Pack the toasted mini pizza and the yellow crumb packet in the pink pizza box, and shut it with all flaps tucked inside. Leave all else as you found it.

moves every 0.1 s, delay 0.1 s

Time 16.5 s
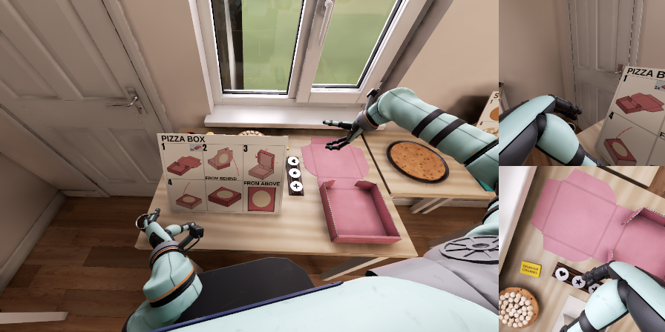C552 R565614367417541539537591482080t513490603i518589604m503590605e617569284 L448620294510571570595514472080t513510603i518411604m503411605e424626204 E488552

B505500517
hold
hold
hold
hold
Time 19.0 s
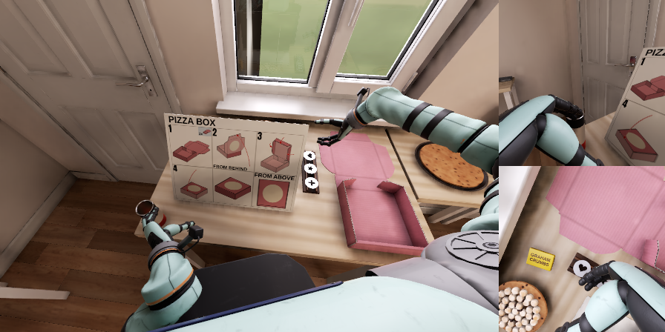C553 R559619371418540540536591482061t513502605i518575606m503577605e613565291 L449619291510571570595514472080t513510603i518411604m503411605e425625202 E488552

R478517519501502499500t500508500i500496500m500497500
R477516519t500501500m500499500
R478517519500502500500t500501500i500498500m500499500
R479516518500503500500t501513498i500489498m500494499
R481513515t500501500i500498500m500498500
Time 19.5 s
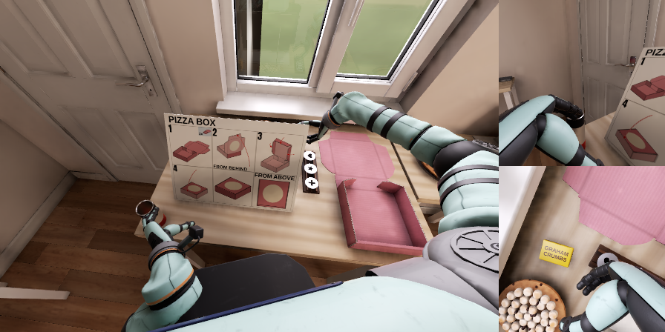C553 R548628381418541541536591481044t513511605i518568606m504568605e600574301 L449619291510571570595514472080t513510603i518411604m503411605e425625202 E488552

R485510511501502499500t500499500m500499500
R492505506
hold
hold
hold
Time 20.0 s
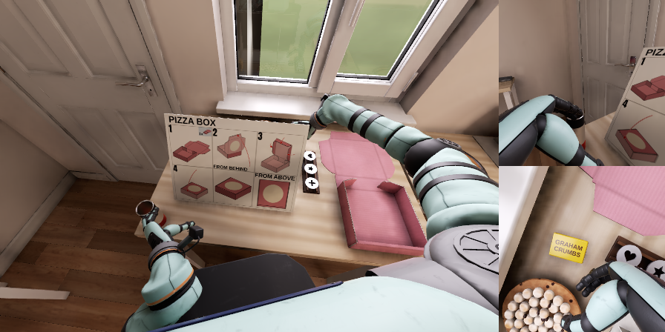C553 R541634388420541543536591480038t513514604i518565606m504565605e593578306 L449619291510571570595514472080t513510603i518411604m503411605e426625202 E488552

R496505501500500498500
R492513503499500497500
R489519505498500496500
R488522506497500495500
R488519505498500495500
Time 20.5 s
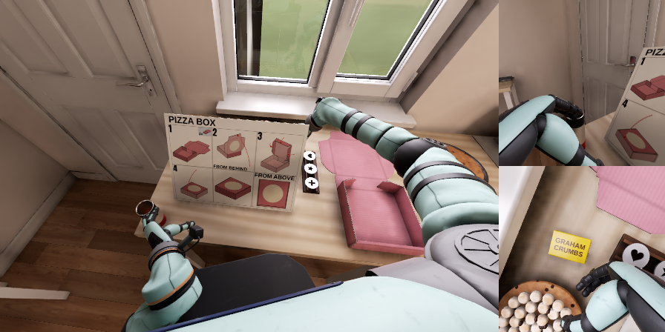C553 R538640390421545542539589479039t513514604i518565606m504565605e586580308 L449619291510571570595514472080t513510603i518411604m503411605e425625202 E488552

R489514504499500496500
R489507505
R488502505500501499500
R487499505
R487499505
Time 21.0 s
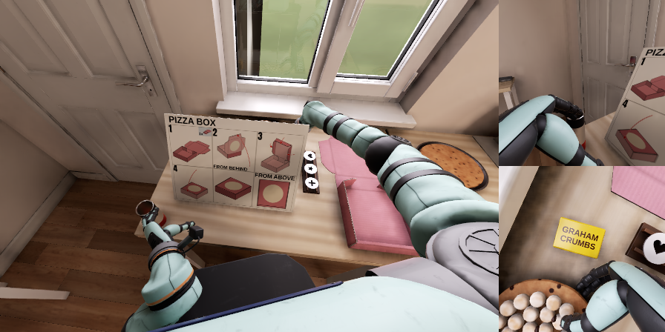C553 R532647393424550541544587477038t513514604i518565606m504564605e574582313 L449619291510571570595514472080t513510603i518411604m503411605e425625202 E488552

R489499505m500502501
R491498503
Rm500503501
R497499500
hold
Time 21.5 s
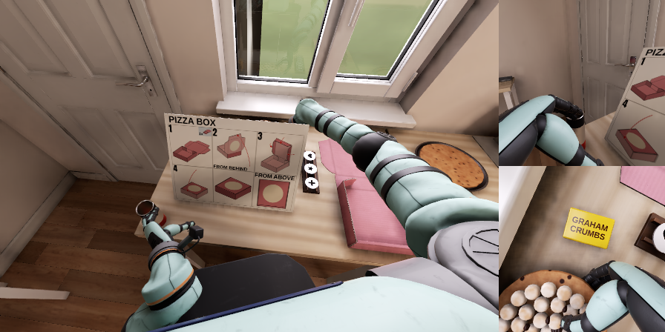C553 R528647396424550541544586476038t513514604i518565606m504565605e568582315 L449619291510571570595514472080t513510603i518411604m503411605e425625202 E488552

hold
R500498499504500507500t500503500i500497500m500498500
R502496497507500514500t500504500m500499500
R503494497509500517500t501514498i500490498m500495499
R503493498509500516500t502525493i499483496m500490498
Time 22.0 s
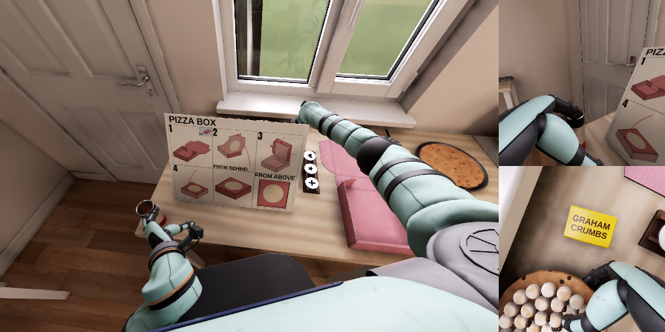C553 R528647395420541544536591480035t513516604i518563606m504564605e572584312 L449619291511571570595514472080t513510603i518411604m503411605e426625202 E488552

R502494498506500509500t502527490i499481494m500489497
R501496498502500503500t499491502i500503501m500501501
Rt499487503i501504501m500503501
Rt499485503m500503501
Rt500494501i501502500
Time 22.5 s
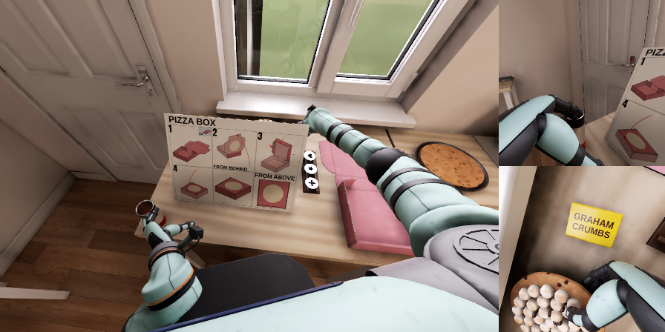C553 R529645395415525546522597488026t513522604i517561606m503561605e577588308 L449619291510571570595514472080t513510603i518411604m503411605e425625202 E488552

Rt500499500
Rt500507500i500499500m500499500
Rt500508500
hold
Rt500506499
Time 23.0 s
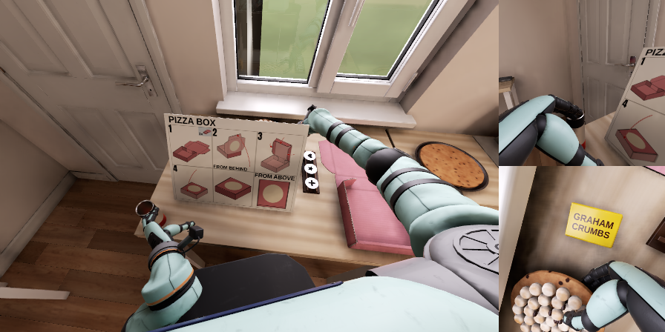C553 R529645395415524546521597488030t513521605i518564606m503563606e577588308 L449619291510571570595514472080t513510603i518411604m503411605e425625202 E488552

Rt500505499
Rt500505500
Rt500503500
Rt500503500
Rt500504500
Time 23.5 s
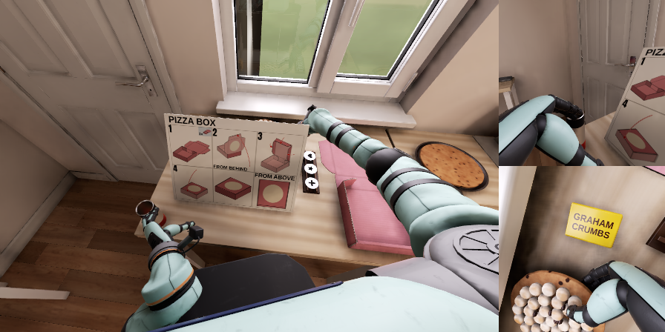C553 R529645395415524546522597488023t513528605i518564606m503563606e577588308 L449619291510571570595514472080t513510603i518411604m503411605e425625202 E488552

hold
Rt500504500
Rt500504498i499494499m500496499
Rt502516493i499486496m500492497
Rt503525487i499479494m500488496
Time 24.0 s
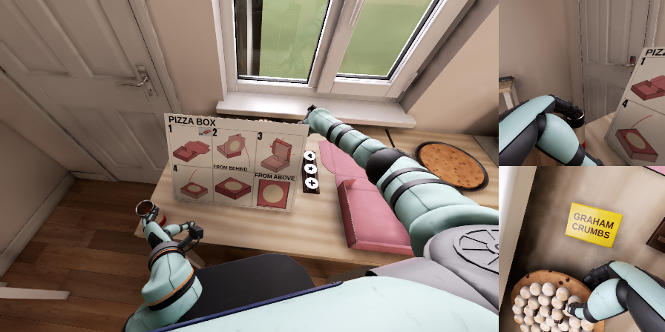C553 R529645395415524546522597488020t513531605i518564606m503564606e577588308 L449619291510571570595514472080t513510603i518411604m503411605e425625202 E488552

Rt504528485i499478493m500487496
Rt504526486
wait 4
R500496498
hold
hold
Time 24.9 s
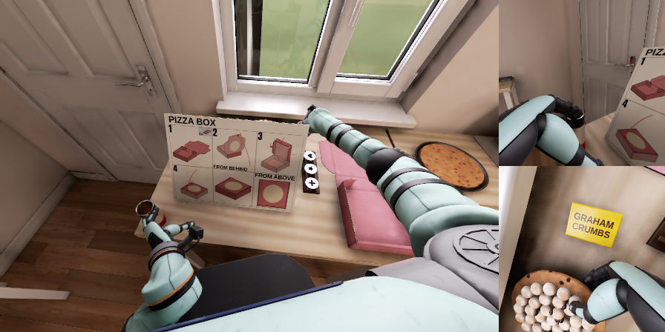C554 R529645395415525546522597488014t513534603i517561605m503561605e577588308 L449619291510571570595514472080t513510603i518411604m503411605e425625202 E488552

hold
R501493496501499501500
R501489492501499503500
R501486489501498504500
R503482488502497504500
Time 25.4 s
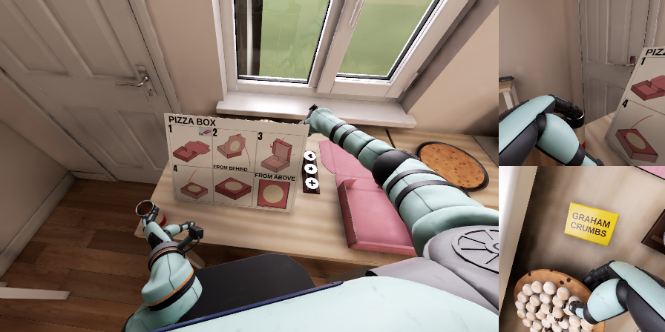C554 R529643393414523546520597489014t513534603i517561605m503561605e580588307 L449619291510571570595514472080t513510603i518411604m503411605e426625201 E488552

R508478488502495504500
R514475489502493504500
R520474489501491504500
R526473488501489503500
R533476485501488502500t502525486m501490497
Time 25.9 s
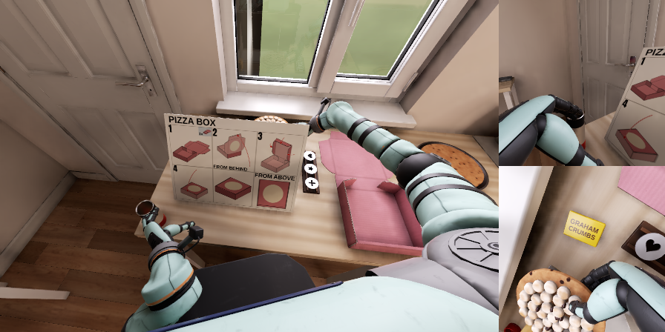C553 R536630387408516535515599494014t513534603i517560605m503560605e591585302 L449619291510571570595514472080t513510603i518411604m503411605e425625202 E488552

R538481481501488502500
R542486477500488502500
R544490475500487501500
R545492475500487501500
R545493474500488501500t502527485i500482494
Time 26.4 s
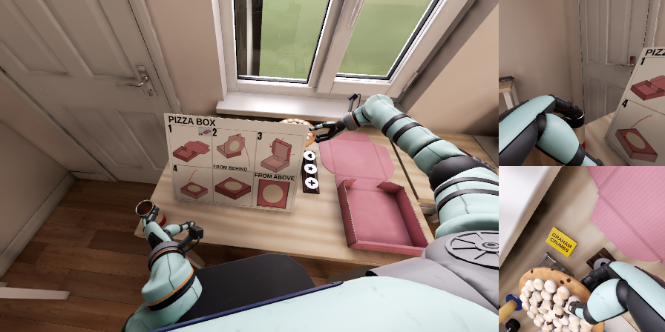C553 R556623377402515516515599497014t513533604i517559605m503560604e603580296 L449619291510571570595514472080t513510603i518411604m503411605e425625202 E488552

R544493472500488501500
R543494470500488501500
R541495468501489501500
R539496465500491500500e514497482
R536496461500492500500
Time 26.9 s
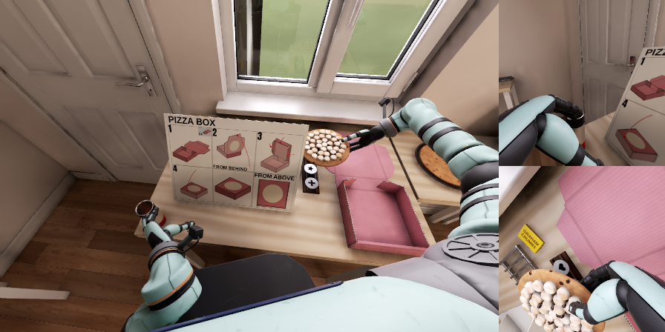C553 R582621359401515494514599501014t512533604i518559604m503560604e611576289 L449619291510571570595514472080t513510603i518411604m503411605e425625202 E488552

R533497459500493500500e517497474
R531498457500494500500e517498471
R530499456500494500500e517494470
R530499455500494500500e516490471
R530499455500495500500
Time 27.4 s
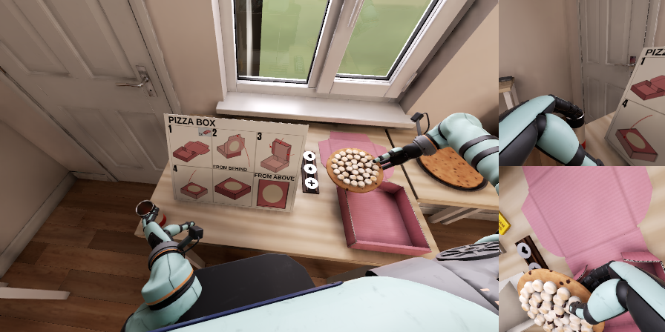C553 R600621336403516483516599503014t512533604i518559604m503560604e621573274 L449619291510571570595514472080t513510603i518411604m503411605e425625202 E488552

R529499456500495500500
R528499457499495500500e509493475
R524499463499496500500e506499479
R518499471500496500500e504499484
R510499484
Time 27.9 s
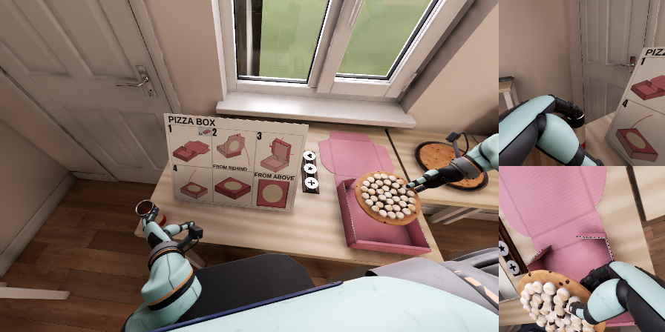C553 R615621314405518475517598505014t512533604i518559604m503560604e627568259 L449619292510571570595514472080t513510603i518411604m503411605e425625202 E488552

hold
R499498499
hold
R498499499
R497500501500496500500
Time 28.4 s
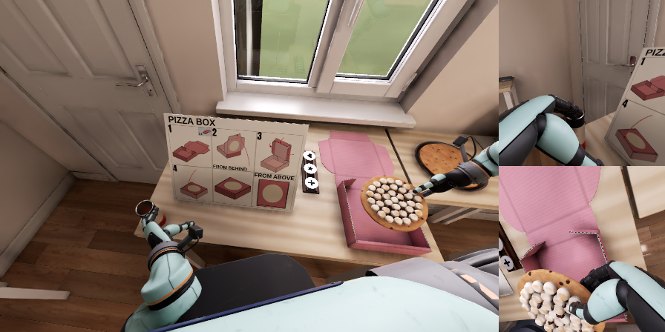C553 R617621312405518474517598505014t512533604i518559604m503560604e627567256 L449619291510571570595514472080t513510603i518411604m503411605e425625202 E488552

R495502503501491499500
R492504505502487497500
R490505506502484496500
R490506506502483495500
R491509505502484495500t504528485i500483496
